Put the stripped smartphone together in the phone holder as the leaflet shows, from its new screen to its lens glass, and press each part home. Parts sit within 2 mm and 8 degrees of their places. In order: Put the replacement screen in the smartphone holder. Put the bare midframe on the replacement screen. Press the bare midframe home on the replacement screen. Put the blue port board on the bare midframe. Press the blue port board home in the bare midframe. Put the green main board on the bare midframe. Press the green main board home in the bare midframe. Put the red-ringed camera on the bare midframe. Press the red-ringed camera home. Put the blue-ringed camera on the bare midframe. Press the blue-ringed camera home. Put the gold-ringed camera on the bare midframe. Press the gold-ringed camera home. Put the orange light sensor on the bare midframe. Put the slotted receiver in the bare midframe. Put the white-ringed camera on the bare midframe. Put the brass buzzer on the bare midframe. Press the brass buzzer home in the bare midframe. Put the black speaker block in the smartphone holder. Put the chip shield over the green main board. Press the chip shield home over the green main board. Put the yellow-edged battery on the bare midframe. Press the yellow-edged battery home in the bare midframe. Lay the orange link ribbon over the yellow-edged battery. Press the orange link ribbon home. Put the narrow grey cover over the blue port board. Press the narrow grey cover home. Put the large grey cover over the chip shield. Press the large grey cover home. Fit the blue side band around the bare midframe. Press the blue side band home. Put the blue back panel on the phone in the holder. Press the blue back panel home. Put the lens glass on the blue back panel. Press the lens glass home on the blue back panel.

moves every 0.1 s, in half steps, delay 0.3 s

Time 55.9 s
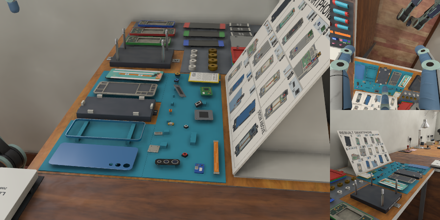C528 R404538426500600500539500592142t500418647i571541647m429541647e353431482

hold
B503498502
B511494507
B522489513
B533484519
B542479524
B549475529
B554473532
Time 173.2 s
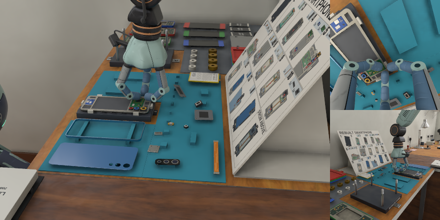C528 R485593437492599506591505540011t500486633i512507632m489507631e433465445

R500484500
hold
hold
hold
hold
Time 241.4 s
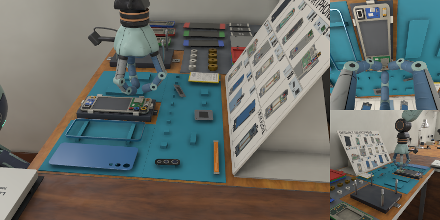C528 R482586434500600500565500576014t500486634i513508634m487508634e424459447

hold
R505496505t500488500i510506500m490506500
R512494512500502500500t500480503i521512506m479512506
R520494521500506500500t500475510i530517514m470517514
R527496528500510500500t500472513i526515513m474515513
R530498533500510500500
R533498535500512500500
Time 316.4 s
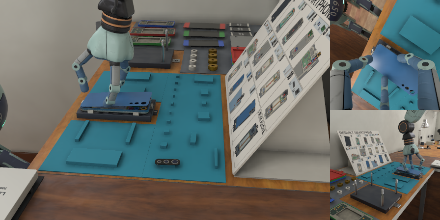C528 R463586432475597503596525489063t500461644i536519645m465519645e424459445

R502504500500500502500
hold
R500502500
hold
hold
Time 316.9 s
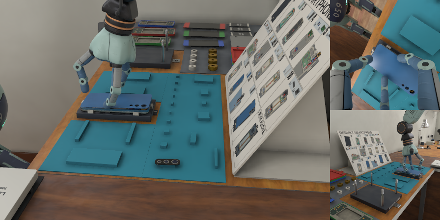C528 R463587432471596504595529489063t500461644i536519645m465519645e426460445

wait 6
Rt500499501i498501500m501501500
Rt500495502i502503501m497503501
Rt500492502i505505502m494505502
Rt500493502i506505502m493505502
Rt500495501i508505502m493505502
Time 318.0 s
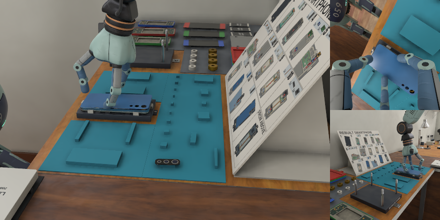C528 R463587432472596504595529489064t500461644i536519645m465519645e426460445

Ri508505501
Ri508506501m499501500
Ri509507501
R500498500i503502500
R500492500i498499500
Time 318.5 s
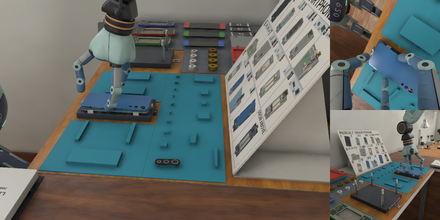C528 R463586432472596504595529489077t500452647i537521646m458524647e426460445

R500490500
R500492500i497498500
R500494500
hold
hold
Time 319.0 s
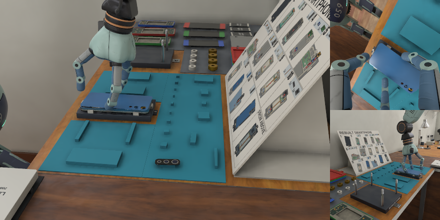C528 R463585432472596504595529489082t500452647i543525647m458524647e425460445

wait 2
R502498500500500498500t500508495i492495494m508495494
R504498499499500494500t500512491i490494491m510494491
R508500499498500490500t500512490i489494488m511494489
R512502498498500486500t500507492i496498494m505497494
R514506500497500484500t500502496i496498494m504498494
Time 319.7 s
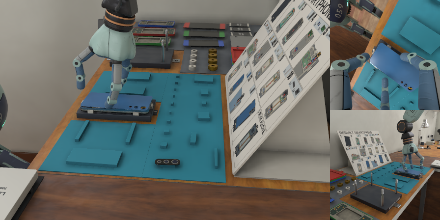C528 R463585432472596503595528489077t500454646i540523646m460523646e425459445

R512508500499500484500
R512510500499500484500t500500499
R514510498497500482500t500501499
R514512498497500482500t500503498
R512512500499500484500t500505501i493496497m507496497
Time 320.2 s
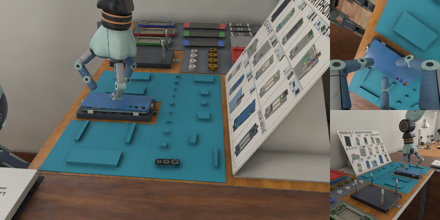C528 R467586431484599502598516489050t500466635i528517634m472516634e422457446

R508512501500500488500t500500502i501500500m500499500
R504512499499500492500t500501499i499499499m502499499
R502512500t500499497i503502501m497502501
R502512500
R500508500
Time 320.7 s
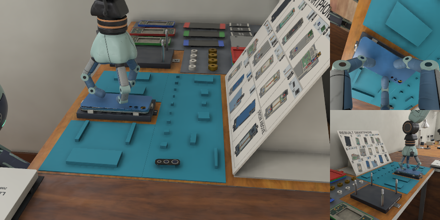C528 R470589431498600500599502488042t500469635i524514631m475514631e421457446

hold
R500502500500494500500i501500501
R500502500500490500500
R500510500500492500500
R500518500i502500501
